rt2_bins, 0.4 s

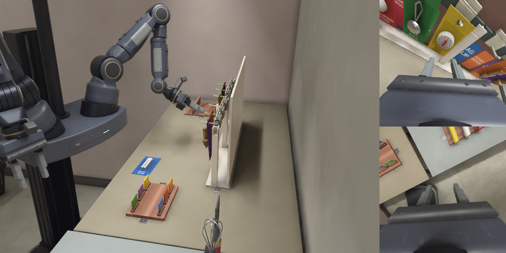R 366 -369 222, 25 0 -97, 1 -100 0, 54. L 378 454 156, 84 30 -45, 50 -74 45, 42. Base. Camera 1155 -795 717, -51 76 -40, 83 56 0

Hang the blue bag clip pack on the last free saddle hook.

0 128 128 128 128 128 128 130 126 114 129 80 160 131 159 128 128 128
